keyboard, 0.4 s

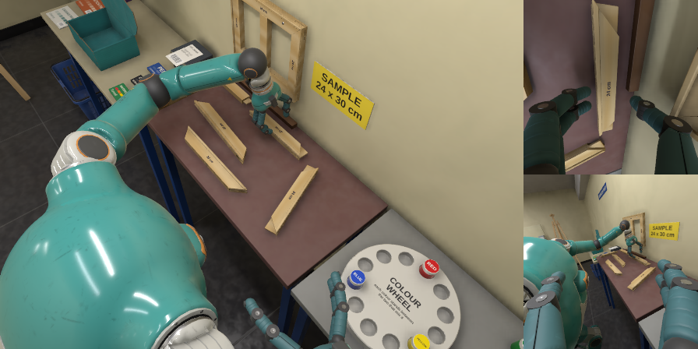R 57 601 199, -33 7 94, 94 14 31, 126, tips 0 -75 146, 12 74 147, -12 74 147. L 47 802 784, 28 95 11, 77 -29 57, 55, tips 0 36 146, 12 -36 147, -12 -36 147. Base. Camera 863, 0 81 59, 100 0 0

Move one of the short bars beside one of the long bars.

L> d1 f2 w2 q2 x1
